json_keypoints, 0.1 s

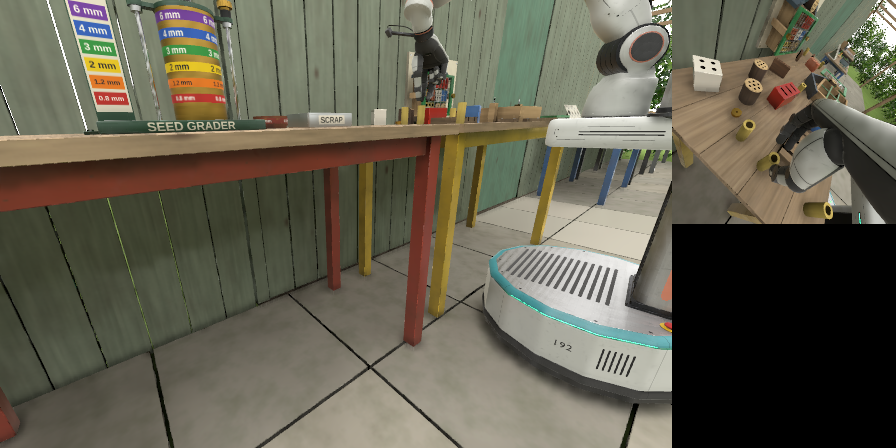R 608 201 906, 1 -1 -100, 17 -99 1, 41, tips 21 35 177, 33 98 178, 9 97 178, -14 57 94, -30 56 84. Base. Camera -35 1263 807, 69 -64 -33, -68 -73 -2
{"arm": {"points": [607.1, 202.1, 1026.2, 602.9, 231.4, 906.0, 613.0, 171.3, 906.4], "thumb": [21.4, 35.5, 176.6], "index": [33.3, 98.0, 178.0], "middle": [8.8, 97.3, 177.6], "ring": [-14.3, 57.0, 94.1], "little": [-30.4, 55.5, 84.4]}, "base": [0.0, 0.0, 0.000]}

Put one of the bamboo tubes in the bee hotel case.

{"arm": {"points": [607.2, 201.5, 1025.9, 602.9, 230.8, 905.7, 613.0, 171.4, 906.0], "thumb": [21.5, 35.5, 176.6], "index": [33.0, 97.5, 177.6], "middle": [8.8, 97.9, 177.7], "ring": [-14.4, 57.6, 93.2], "little": [-29.9, 55.6, 84.3]}}
